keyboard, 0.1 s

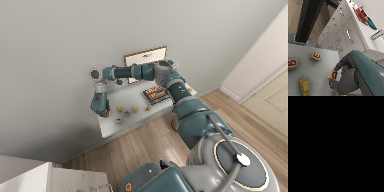R -215 492 284, 0 100 1, -9 1 -100, 11, tips 15 29 124, 15 65 125, 6 44 72, -10 40 64, -21 39 58. Camera 1383, 0 77 64, 100 0 0

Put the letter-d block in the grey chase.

> d6 r8 w3 e2 x11 middle 0 0 -2 ring 0 0 -1
